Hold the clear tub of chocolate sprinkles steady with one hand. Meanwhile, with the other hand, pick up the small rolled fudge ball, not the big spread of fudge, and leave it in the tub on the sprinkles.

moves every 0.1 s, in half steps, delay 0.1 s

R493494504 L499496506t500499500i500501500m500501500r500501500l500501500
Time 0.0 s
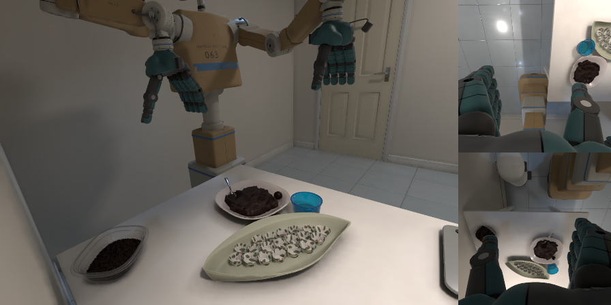C519 R452525438499600501569500573156t500404681i543593684m514593684r486593684l457593684e375435455 L585512454500600500431500428156t500597680i543407683m514407683r486407683l457407683e557473529

R490496492497504499500 L498504508497500502500t500494500i500506500m500506500r500506500l500506500
R482502473497510499500 L496514512490500507500t500488500i500512500m500512500r500512500l500512500
R472508451496518498500 L495528518485498513500t500488500i500512500m500512500r500512500l500512500
R465512430493526497500 L493540522479498519500t500489500i500511500m500511500r500511500l500511500
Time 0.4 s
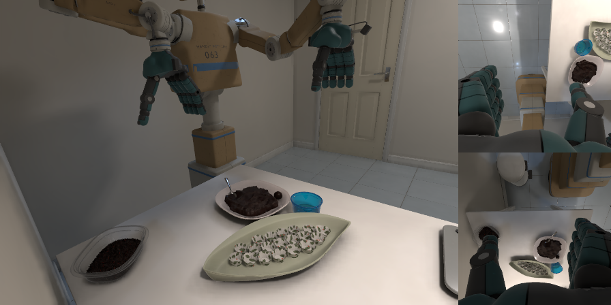C519 R451526433500600500573500569156t500404681i543593684m514593684r486593684l457593684e375433455 L584515455497600495431494428148t500589681i543415684m514415684r486415684l457415684e557477530

R459514414492532498500 L492548524474498522500t500490499i500511500m500511500r500511500l500511500
R457518408491534497500 L489552527472498523500t500490500i500511500m500511500r500511500l500511500
R455518408491534497500 L489552527471496525500t500490500i500511500m500511500r500511500l500511500
R455520408492534498500 L489554527471496525500t500490500i500511500m500511500r500511500l500511500
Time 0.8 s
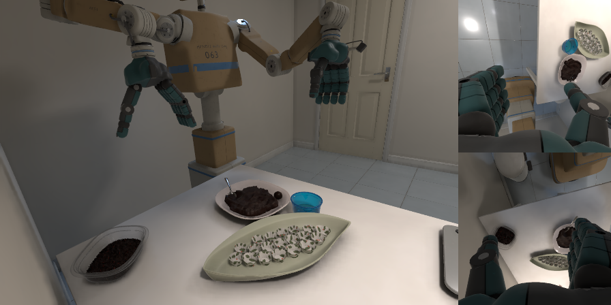C519 R443531413501600494587502549156t500404681i543593684m514593684r486593684l457593684e373438456 L582526459481595476435469430123t500578681i543428684m514428684r486428684l457428684e559495542

R459520407492534498500 L492556527472498523500t500490500i500511500m500511500r500511500l500511500
R462522408489534498500 L492556524474498525500t500490500i500511500m500511500r500511500l500511500
R462522408489534498500 L493556526472498526500t500490500i500511500m500511500r500511500l500511500
R462522408490532500500 L491554526471498525500t500490500i500511500m500511500r500511500l500511500
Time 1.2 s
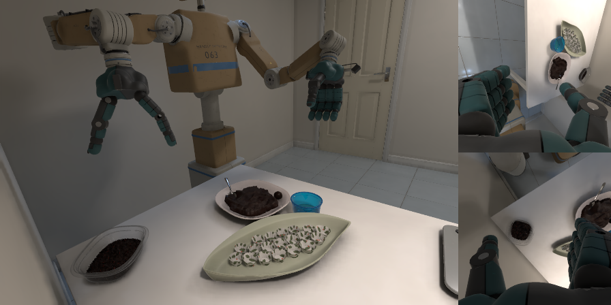C519 R434536390502599488597501525156t500404681i543593684m514593684r486593684l457593684e373458456 L580539464466583456445444438101t500568681i543441684m514441684r486441684l457441684e559510557

R463522406490532500500 L491554526471498525500t500490500i500511500m500511500r500511500l500511500
R465522408490534500500 L491554526472498526500t500490500i500512500m500512500r500512500l500512500
R467532416490532500500 L491556526474498525500t500490500i500511500m500511500r500511500l500511500
R474544426490528500500 L491558526472498523500t500489500i500505500m500505500r500505500l500505500
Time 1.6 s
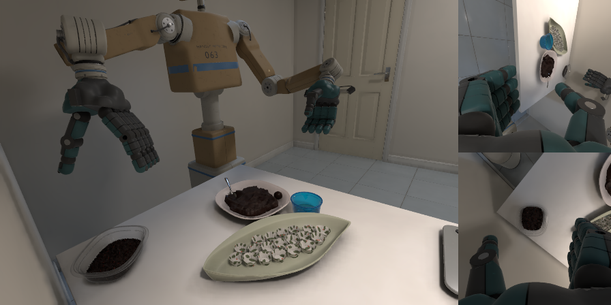C519 R426542369499599483600500500156t500404681i543593684m514593684r486593684l457593684e382474452 L577551468452564439458423452077t500558681i543454684m514454684r486454684l457454684e558520572

R482550452491518501500 L490558524471498525500t500489500i500504500m500504500r500504500l500504500
R494544480494508502500 L490556524472498526500t500500499
R499528498 L490554524474498525500t500494499i500505499m500505499r500505499l500505499
L490552521476500521500t500497500i500501500m500501500r500501500l500501500
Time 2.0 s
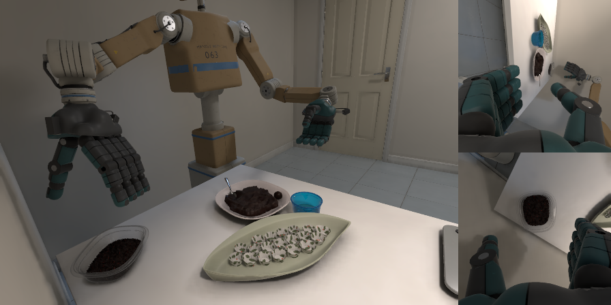C519 R423553359498598481599500488156t500404681i543593684m514593684r486593684l457593684e392483449 L575564473443539428475408470065t500550681i543459684m514459684r486459684l457459684e556525581

L492542517481500518500t500495500
L495528513485498513500t500499500i500499500m500499500r500499500l500499500
L495516511493498507500t500492498i500503499m500503499r500503499l500503499
R501496504 Lt500497500i500499500m500499500r500499500l500499500
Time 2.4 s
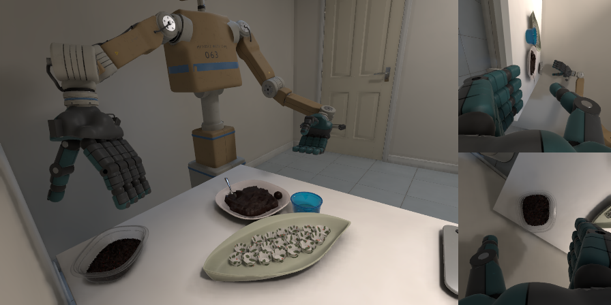C519 R423554359497598480599500488156t500404681i543593684m514593684r486593684l457593684e392484450 L574572476440521423487402484060t500547681i543460684m514460684r486460684l457460684e559523580

hold
hold
L499496503500500500500
hold
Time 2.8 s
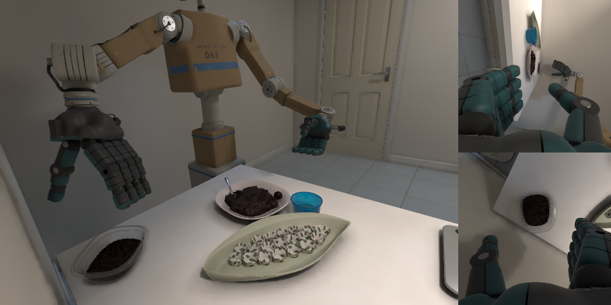C519 R423554359497598480599500488156t500404681i543593684m514593684r486593684l457593684e392484450 L573573476440521423487402483058t500544680i543460684m514460684r486460684l457460684e559523579

hold
R499492506
R497490507
hold
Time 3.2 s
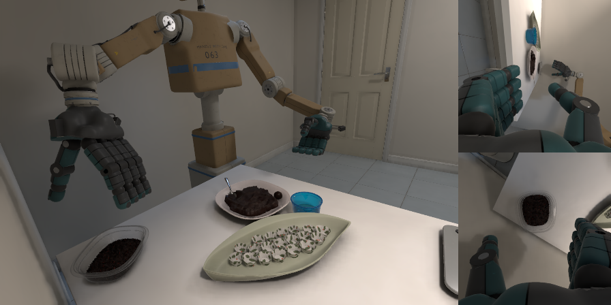C519 R423553360497598480599500488156t500404681i543593684m514593684r486593684l457593684e392484450 L573573476440521423488402483058t500544680i543460684m514460684r486460684l457460684e559523579

hold
hold
R501496504 L499498503
R501504504e512516497 L499506503e505504489
R499520503e511530495 L498520504e504520492
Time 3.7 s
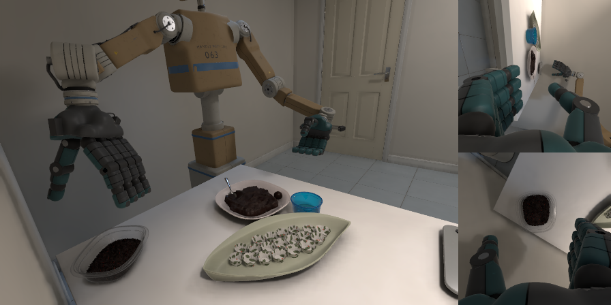C519 R423553360497598480599500488156t500404681i543593684m514593684r486593684l457593684e392484450 L573573476440521423488402483058t500544680i543460684m514460684r486460684l457460684e559523579

R498536504e514544495 L499536506e504532492
R499544503e514550495 L499546503e507532486
R501546504e514552495 L499546503e509532484
R501542504e512550497 L499542503e507534488
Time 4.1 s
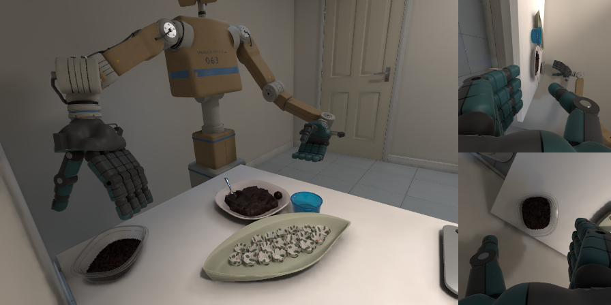C519 R423561360497598480599500488156t500404681i543593684m514593684r486593684l457593684e392492450 L573581476440521423487402483058t500544680i543460684m514460684r486460684l457460684e560530578

R498538504e511548495 L499538503e503536491
R498536504e511546495 L499536503e503538493
R499536503e511546495 L498536504e503538493
R501536504e511546495 L498536504e503538493
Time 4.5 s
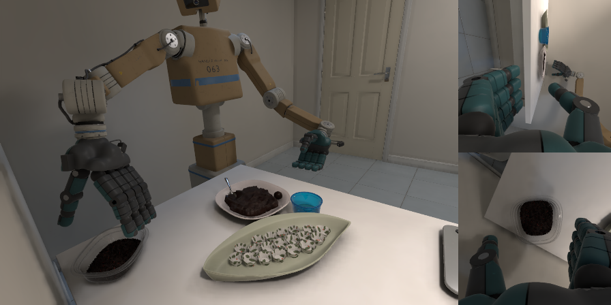C519 R423571360497598480599500488156t500404681i543593684m514593684r486593684l457593684e392501450 L573591476440521423487402484058t500544680i543460684m514460684r486460684l457460684e560539578

R499526503e508540494 L499528503e501540497
R499510503e507526493 L499512503e500532500
hold
hold
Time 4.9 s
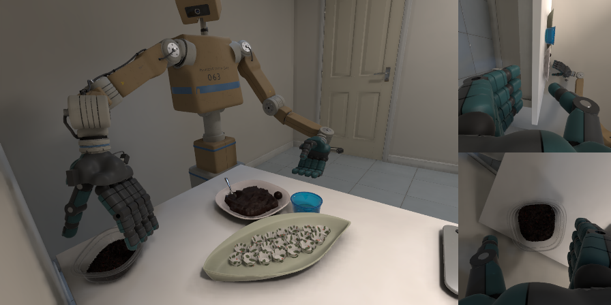C519 R423578360497598480599500488156t500404681i543593684m514593684r486593684l457593684e391508450 L573598476440521423488402483058t500544680i543460684m514460684r486460684l457460684e559549579

hold
hold
R499500503
R501512502499496498500
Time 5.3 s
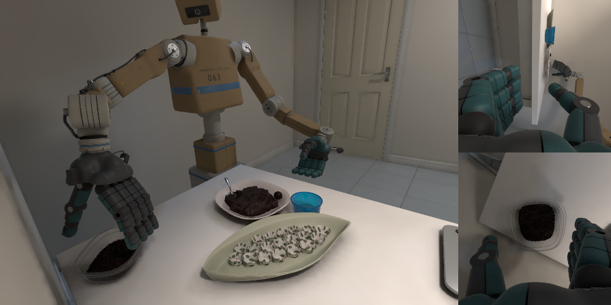C519 R423578360497598480599500488156t500404681i543593684m514593684r486593684l457593684e391508450 L573598476440521423487402483058t500544680i543460684m514460684r486460684l457460684e559549580

R501526502499492498500
R501540502498492501500
R503548501498492501500
R504542502
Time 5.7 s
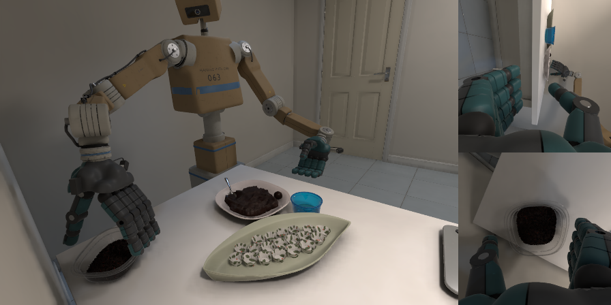C519 R423584359499598479600500493156t500404681i543593684m514593684r486593684l457593684e393512450 L573598476440521423487402483058t500544680i543460684m514460684r486460684l457460684e559549580

R501528504
R499510503
hold
hold
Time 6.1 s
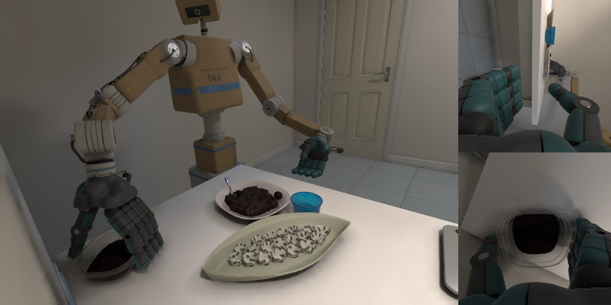C519 R423592359499598479600500495156t500404681i543593684m514593684r486593684l457593684e396516451 L573598476440521423488402483058t500544680i543460684m514460684r486460684l457460684e559549580

Rt500502500i500497500m500497500r500497500l500497500
Rt500508500i500492500m500492500r500492500l500492500
Rt500511500i500488500m500488500r500488500l500488500
Rt500511499i500489500m500496500r500489500l500489500
Rt500500501i500501500m500501500r500501500l500501500
